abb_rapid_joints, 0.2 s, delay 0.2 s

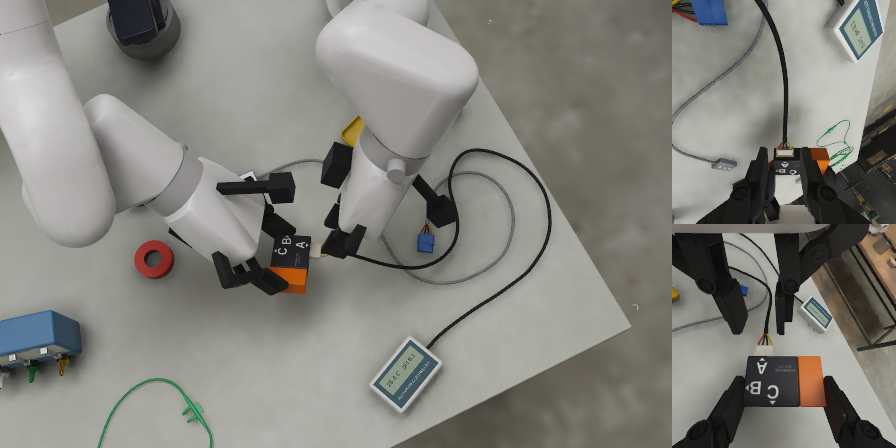R joints 103 42 -70 131 -59 -36 46, 432 95 110, 50 48 -73, 87 -31 39, 74. L joints -27 -14 40 152 67 39 24, 430 182 124, 19 -50 -84, 86 -32 39, 33. Camera 709 163 1018, -31 2 -95, 29 95 -8
T_ROB_R: MoveAbsJ [102.6,42.2,-70.1,130.8,-59.1,-36.1,45.6], vmax, fine, tool0;
T_ROB_R: g_MoveTo 74.5;
T_ROB_L: MoveAbsJ [-26.9,-13.6,40.1,151.9,66.8,38.6,23.8], vmax, fine, tool0;
T_ROB_L: g_MoveTo 33.0;

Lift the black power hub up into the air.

T_ROB_R: MoveAbsJ [102.6,42.2,-70.0,130.8,-59.1,-36.1,45.7], vmax, fine, tool0;
T_ROB_R: g_MoveTo 64.9;
T_ROB_L: MoveAbsJ [-26.1,-10.9,41.5,151.6,68.7,35.3,23.1], vmax, fine, tool0;
